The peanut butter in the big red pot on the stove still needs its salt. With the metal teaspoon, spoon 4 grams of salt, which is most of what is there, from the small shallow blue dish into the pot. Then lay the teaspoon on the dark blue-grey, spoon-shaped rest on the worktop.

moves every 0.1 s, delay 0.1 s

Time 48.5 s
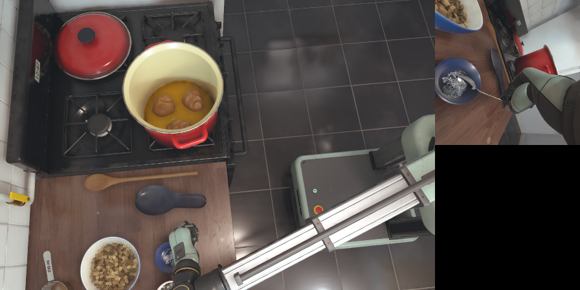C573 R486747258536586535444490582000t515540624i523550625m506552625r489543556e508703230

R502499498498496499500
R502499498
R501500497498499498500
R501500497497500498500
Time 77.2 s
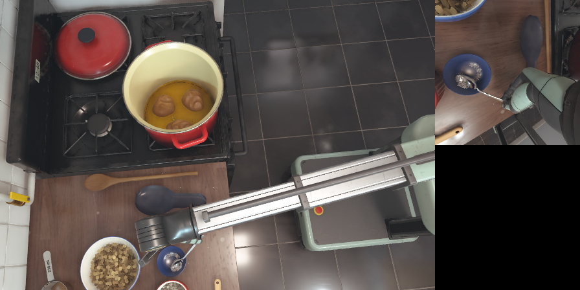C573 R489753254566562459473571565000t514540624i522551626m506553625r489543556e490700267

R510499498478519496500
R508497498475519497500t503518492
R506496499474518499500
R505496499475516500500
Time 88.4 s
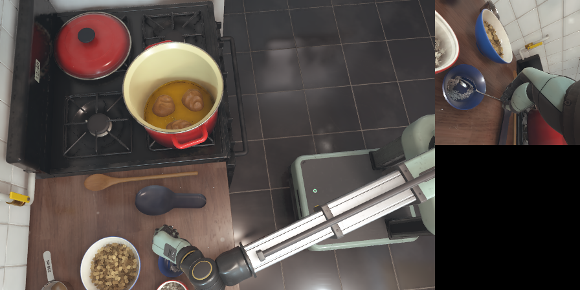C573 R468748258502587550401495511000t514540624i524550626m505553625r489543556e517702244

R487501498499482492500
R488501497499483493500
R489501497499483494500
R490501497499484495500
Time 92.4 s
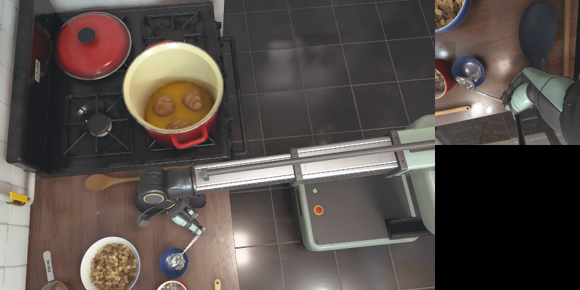C573 R489749260568541439475591533000t514540624i524550626m505552625r489543556e488701287

hold
R501499501
hold
hold
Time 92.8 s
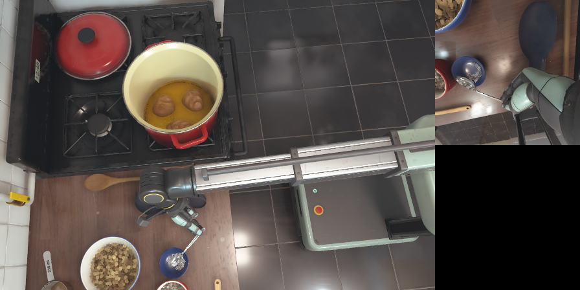C573 R489749260568541439475591533000t514540624i524550626m505552625r489543556e489701287

hold
hold
hold
hold
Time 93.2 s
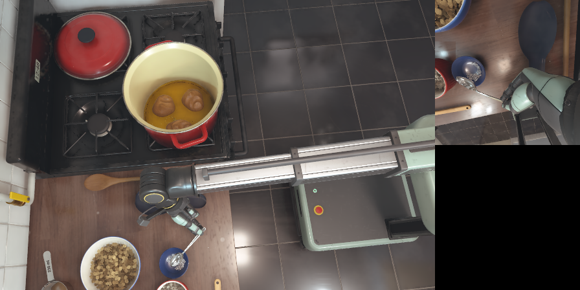C573 R489748260568541439475591533000t514540624i524550626m505552625r489543556e489701287

hold
hold
hold
hold
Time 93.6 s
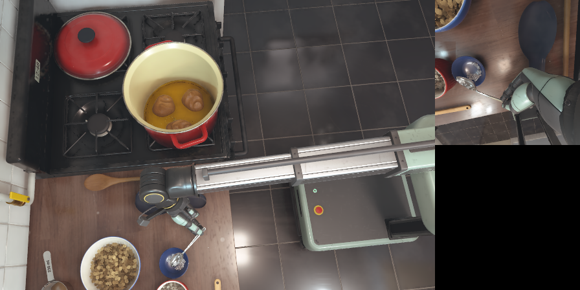C573 R489748260568541439475591533000t514540624i524550626m505552625r489543556e489701287

hold
hold
hold
hold
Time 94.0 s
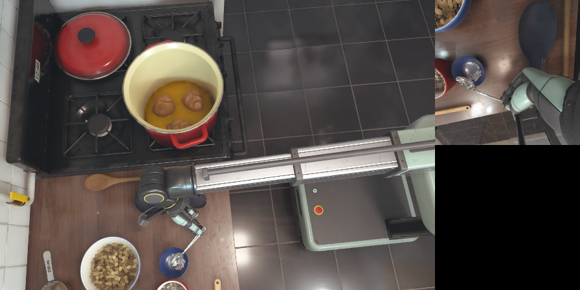C573 R489748260568541439475591533000t514540624i524550626m505552625r489543556e489701287

R508491496495513498500
R516482490490525495500
R522477483485536494500
R523476477482542495500
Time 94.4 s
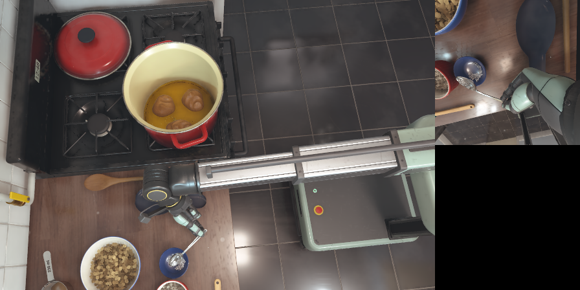C573 R491745257559535427483593531000t514540624i524550626m505552625r489543556e496700292

R519480470479547498500
R514483464478551500500
R508482463480550503500
R503478466484546505500
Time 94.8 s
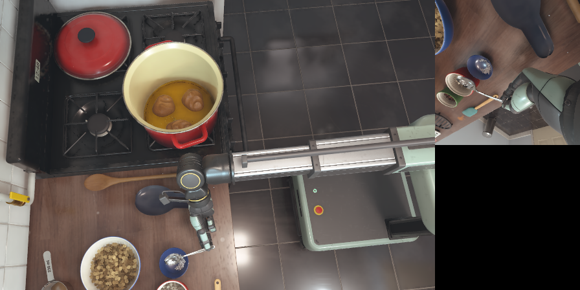C573 R496739246515515402497599515000t514540624i524550626m505552625r489543556e521702294

R500467479490539505500
R499456494495532504500t501517494
R498442512498526504500
R498434528500522503500
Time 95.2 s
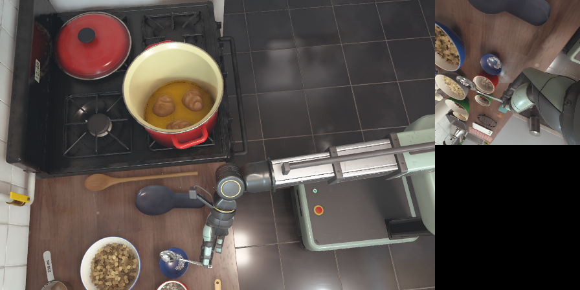C573 R494728240472504404497600505000t514540624i524550626m505552625r489543556e539695290

R498433540500519503500
R498438549500516502500
R497448557500515501500
R497457563499514500500
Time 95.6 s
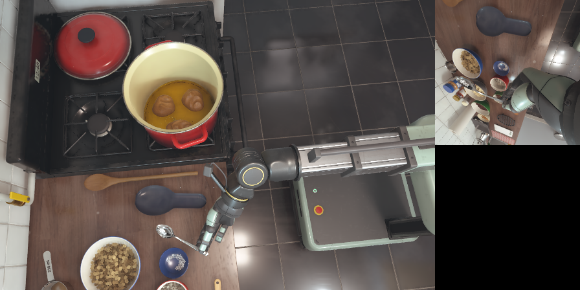C573 R493707253453504412495600507000t514540624i524550626m505552625r489543556e546678298

R497465572499514499500
R498470579498513498500
R498476583498511497500
R498481583497510496500
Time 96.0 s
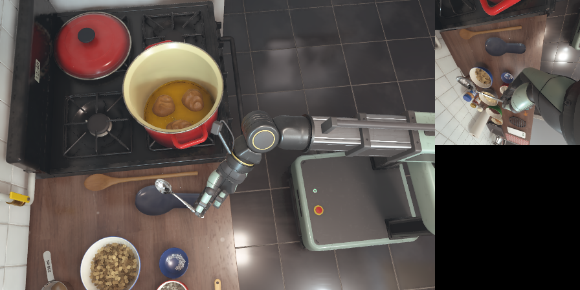C573 R491695276440504420498600506000t514540624i524550626m505552625r489543556e550669315

R498484580496508493500
R498485577494507489500
R498484571491505484500
R497482564487504480500
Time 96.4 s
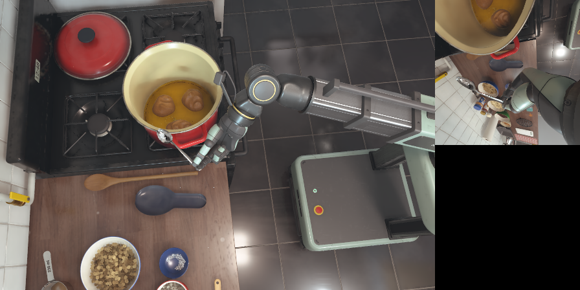C573 R490690302433506426507600501000t514540624i524550626m505552625r489543556e548664335

R495482554479503476500
R492483544470503473500
R489486537462505471500
R486489532458506471500
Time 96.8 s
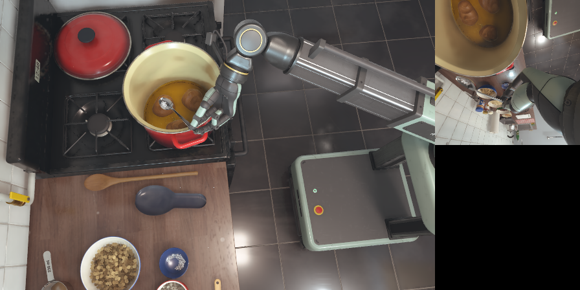C573 R488685320432506427533592477000t514540624i524550626m505552625r489543556e538660355

R484492529458507472500
R483493525461507474500
R483495522466508477500
R484496518470508480500
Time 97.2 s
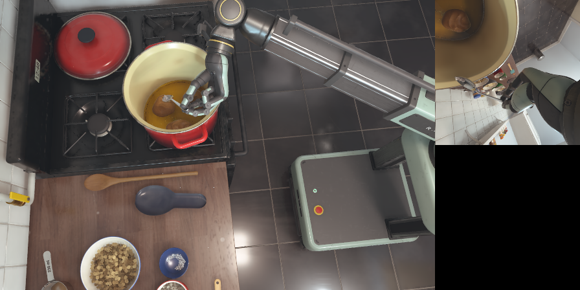C573 R483681329426497432554558439000t514540624i524550626m505553625r489543556e529668370

R488498512480506486500
hold
R497499503496501497500
hold
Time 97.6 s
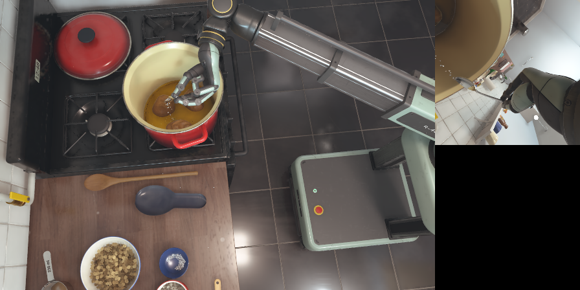C573 R479681333422496438557535425000t514540624i524550626m505553625r489543556e526673374

R500499500
hold
hold
hold
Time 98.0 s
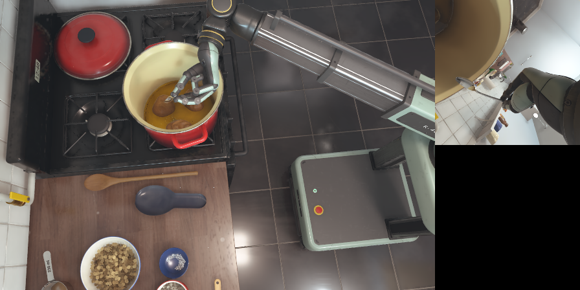C573 R479681333422495438557534425000t514540624i524550626m505553625r489543556e526673374

R500499499
hold
hold
hold
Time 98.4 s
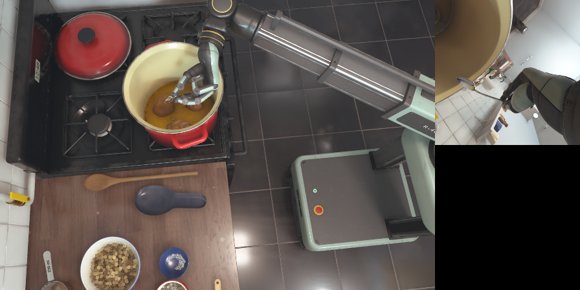C573 R479681333422495438557534425000t514540624i524550626m505553625r489543556e526673374

hold
hold
hold
hold
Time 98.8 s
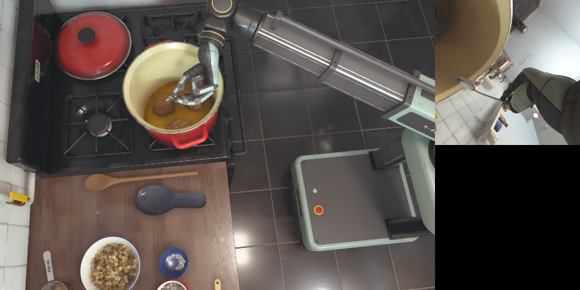C573 R479681333422495438557534425000t514540624i524550626m505553625r489543556e526673374

hold
hold
hold
hold
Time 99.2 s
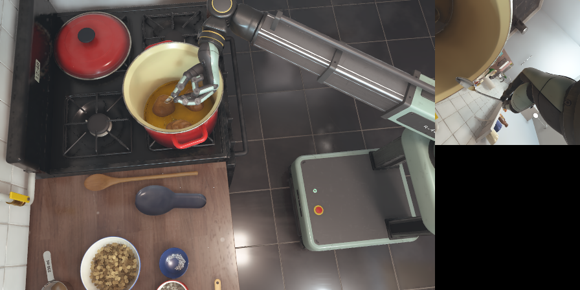C573 R479681333422495438557534425000t514540624i524550626m505553625r489543556e526673374

hold
hold
hold
hold
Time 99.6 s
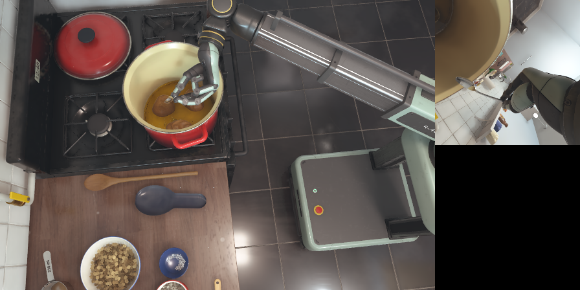C573 R479681333422495438557534425000t514540624i524550626m505553625r489543556e526673374

hold
hold
hold
Rt502517493m500493496
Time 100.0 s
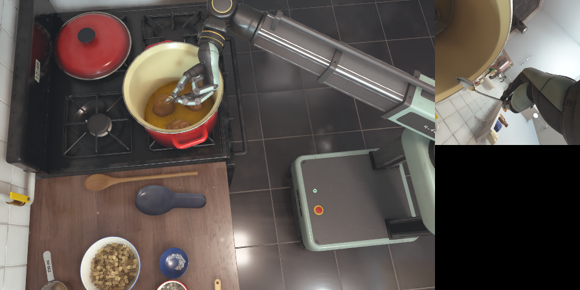C573 R479681333422495438557534425000t514540624i524550626m505553625r489543556e526673374

hold
hold
hold
hold
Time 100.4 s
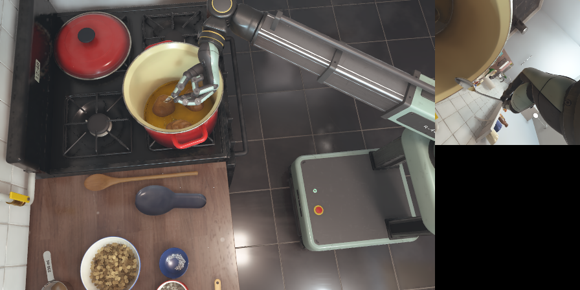C573 R479681333422495438557534425000t514540624i524550626m506553625r489543556e526673374

hold
hold
hold
R502492486505498504500
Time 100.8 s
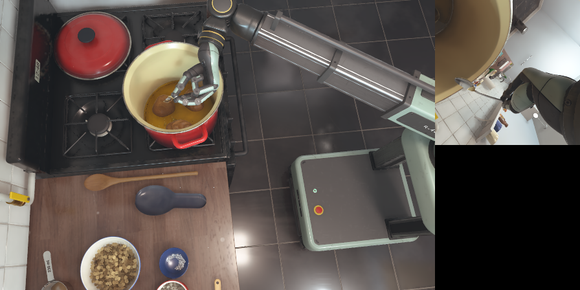C573 R479681333422495438557534425000t514540624i524550626m506553625r489543556e526673374

R505485472510497507500
R506482456513496508500
R506486447513497507500
R504494436511499505500
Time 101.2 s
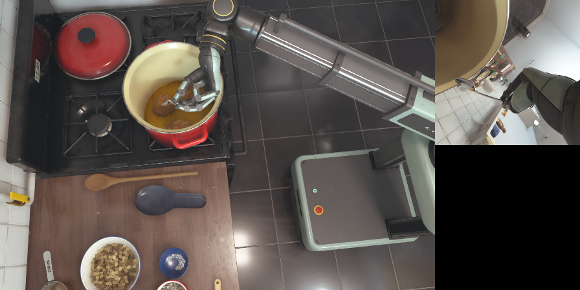C573 R481677324424496435557545431000t514540624i524550626m506553625r489543556e528666363

R502501425509500504500
R500506416507501502500
R499510411505502501500
R498516413502504500500
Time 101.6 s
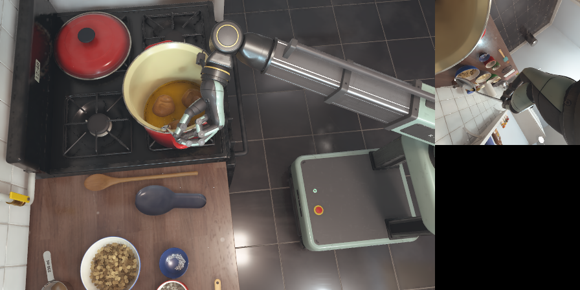C573 R482677300424500435554554436000t514540624i524550626m506553625r489543556e530664340

R498522417500504500500
R496530423498505498500
R495538427496505497500
R495546430494505496500
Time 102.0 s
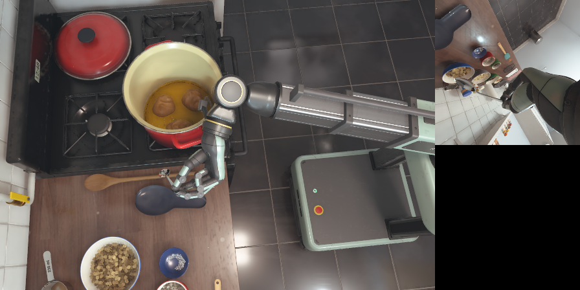C573 R481684273421500439552554434000t514540624i524550626m506553625r489543556e533671317

R495550433492505496500
R495551437491506495500
R496551441489507494500
R497548446485511492500
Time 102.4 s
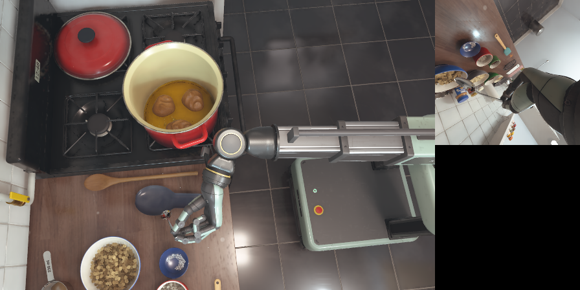C573 R480700252417499444550546426000t514540624i524550626m506553625r489543556e534687299

R498545451480515490500
R498541460476519489500
R498539470474521488500
R496536483474521489500
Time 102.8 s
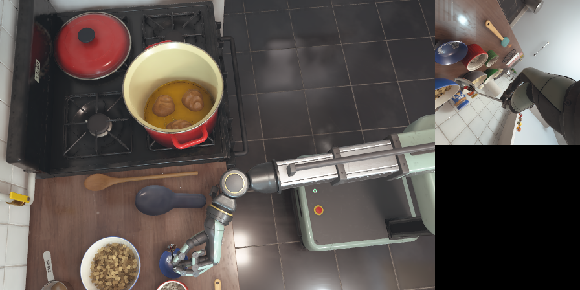C573 R479714236409497458540523411000t514540624i524550626m506553625r489543556e540705284

R495533494476519490500t503516494m499491496
R494530502480516492500
R495528504485512494500
R497526504491508496500
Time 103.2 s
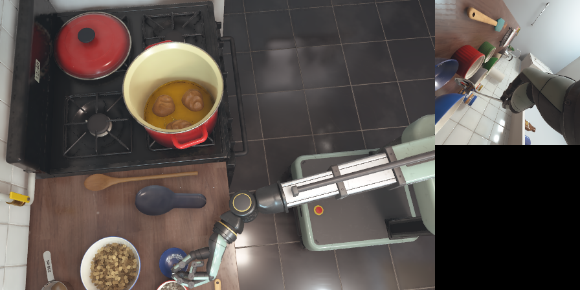C573 R477724234402500478522496403000t514540624i524550626m505553625r489543556e544718278

R499524502
R500520501
R500515501
R500511500502498501500
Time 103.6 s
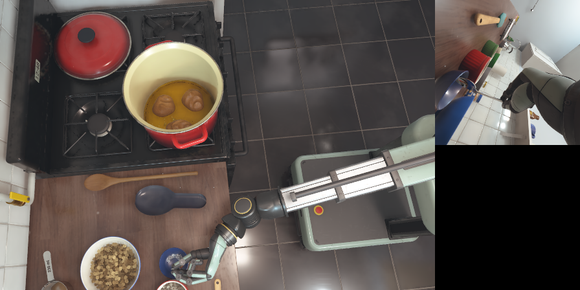C573 R477732235401501483517490402000t514540624i524550626m505553626r489543556e545724277

R501507499504496501500
R502505496509491503500
R504504494514486504500
R505503493517482504500
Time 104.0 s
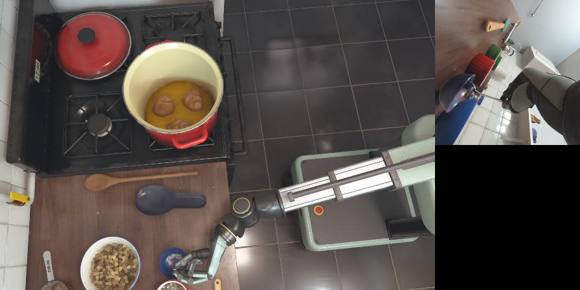C573 R477734234403500477523496403000t514540624i524550626m505553625r489543556e543725279

R506503494518480504500
R506503496517478503500
R505503497516476502500
R504503499515474500500
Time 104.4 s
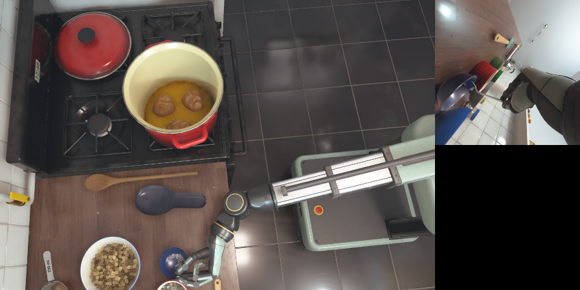C573 R480735231410501456543516411000t514540624i524550626m505552625r489543556e536720283

R503503501515472499500
R503502503514469498500
R502502505514467497500
R500502506513466496500
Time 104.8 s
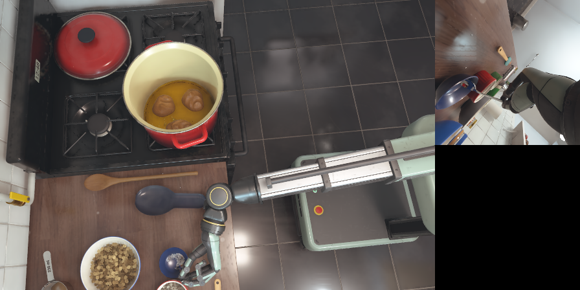C573 R482737230428510432568529432000t514540624i524550626m505553625r489543556e522715287

R500502505513466495500
R499502504514468495500
R499503502515469496500
R500504499517472498500
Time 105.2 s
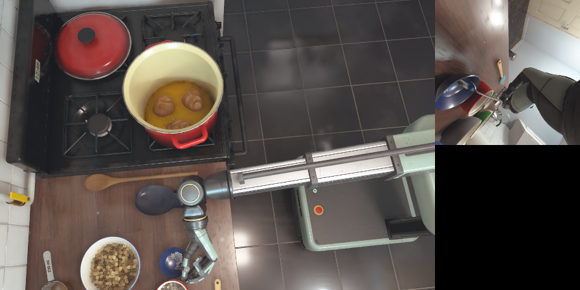C573 R483738231457525413588533466000t514540624i524550626m505553626r489543556e504709286

R501505496519474500500
R502506493522476502500
R502508491523478503500
R502508492522481505500
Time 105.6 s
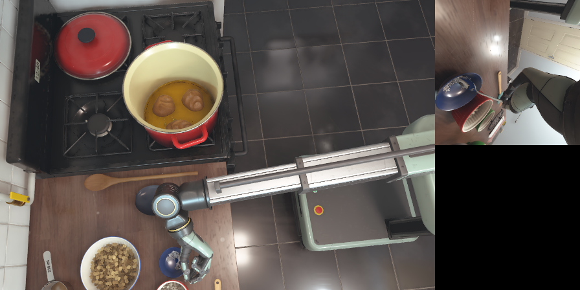C573 R485741229482544412593537500000t514540624i524550626m505553626r489543556e493703275

R503508493520484506500
R503508496517485507500
R504507498513485507500
R504506501509484508500
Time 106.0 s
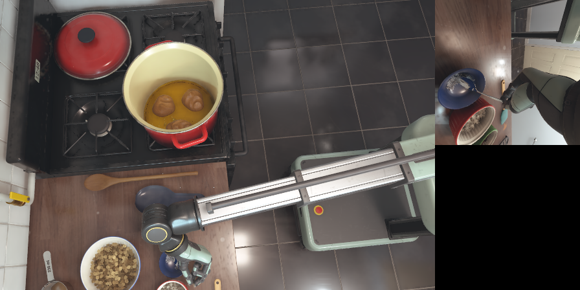C573 R486745228494561421587541525000t514540624i524550626m505553626r489543556e491699264

R505506502506483509500
R506505503503483510500
R505505504501484510500
R505504503499487510500
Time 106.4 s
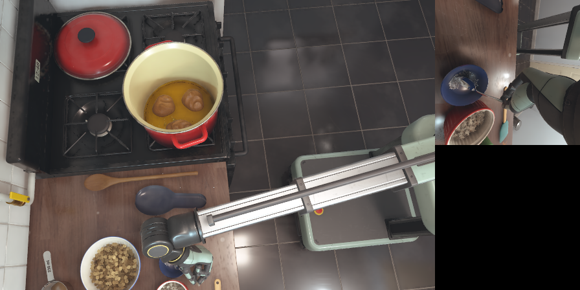C573 R488747228502566425576548543000t514540624i524550626m505553626r489543556e493697260

R504503502498491510500
R504503498497497511500
R503504496495503511500
R504504493494507511500
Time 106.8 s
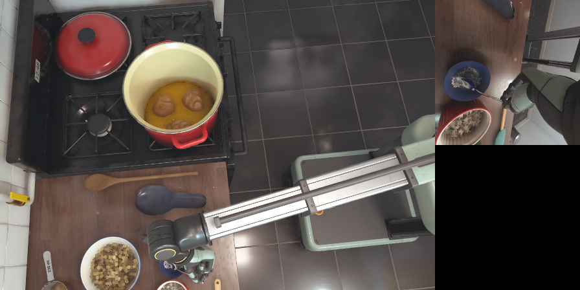C573 R489749229502564423566557549000t514540624i524550626m505552626r489543556e498697260

R503505493493509511500
R503504493494509512500
R503505494494509512500
R503506495495508513500
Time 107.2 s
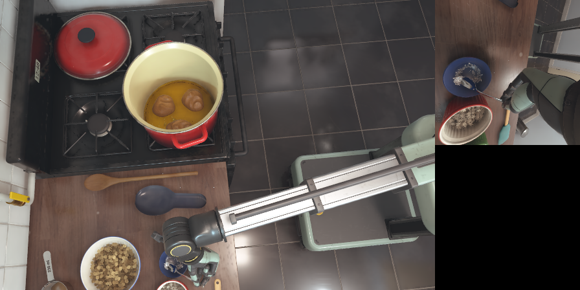C573 R490750226487558419562568538000t514540624i524550626m505552626r489543556e507699262

R503507496496507513500
R504507498496505514500
R505506501496502515500
R507503507494497518500
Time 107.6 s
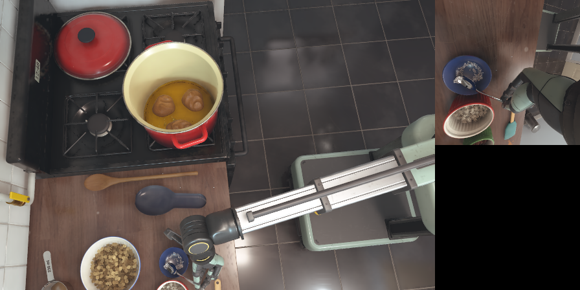C573 R490752224473550418554578530000t514540624i524550626m505552626r489543556e517702264

R508499512492491520500
R509498517490488522500
R508498517490487521500
R506499513493490516500
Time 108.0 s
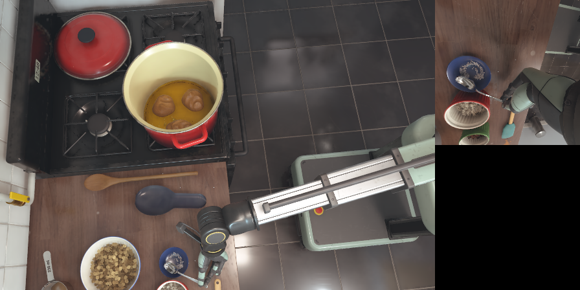C573 R493752228472536411533591526000t514540624i524550626m505552626r489543556e527706272

hold
hold
hold
hold
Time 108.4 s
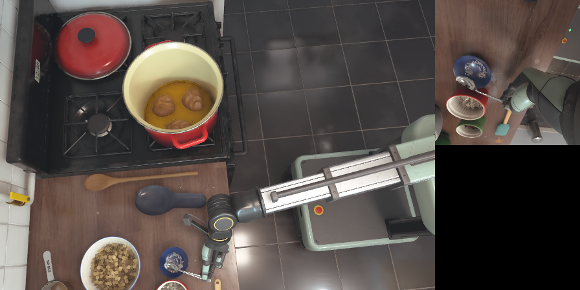C573 R494752230474529408521595524000t514540624i524550626m505552626r489543556e529707275

hold
hold
hold
R500499502
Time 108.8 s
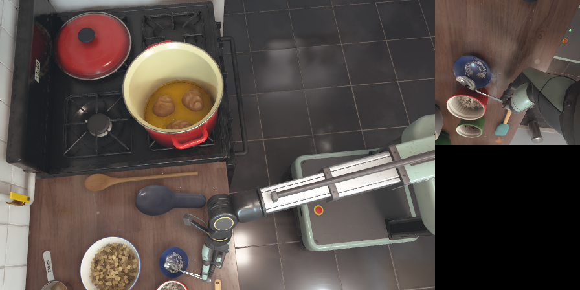C573 R494752230474529408521595524000t514540624i524550626m505552626r489543556e529707275

hold
hold
hold
hold
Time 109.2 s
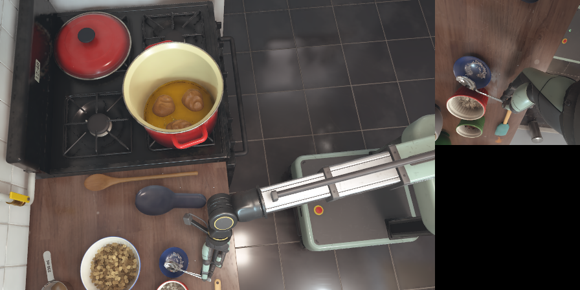C573 R494752230474529408521595524000t514540624i524550626m505552626r489543556e529707275

R501492506495497506500
R502483510489493512500
R503474515486492516500
R503469517486493516500t501516494i497489495m500492495
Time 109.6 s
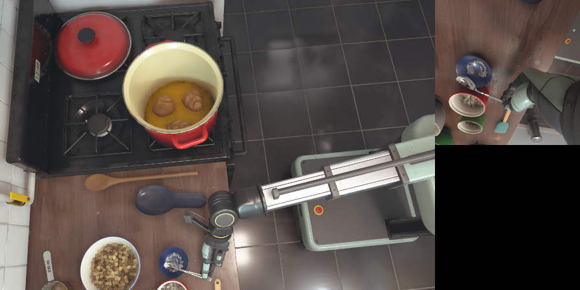C573 R495748232476521405514597518000t514540624i524550626m505552626r489543556e531707281

R502463517488496514500
R502458518491498511500
R502450519495502508500
R501443522498507505500
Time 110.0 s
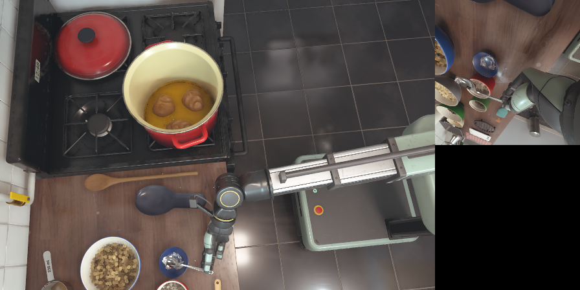C573 R495736237479505402498600506000t514540624i524549625m505552625r489543556e535702289

R500436525500513503500
R499433530500519502500
R497435536500521502500
R497442542500521502500
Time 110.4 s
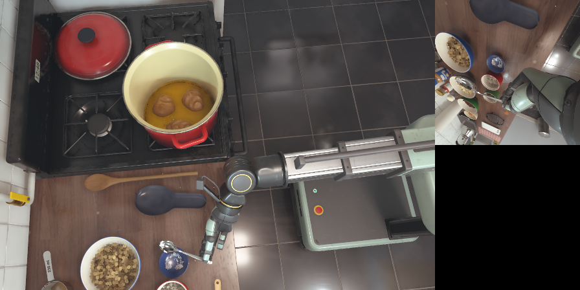C573 R495716246465504406496600506000t514540624i524549625m505552625r489543556e543685294

R496451551500519501500
R496459561499517500500
R496466572498515499500
R497470581498513498500
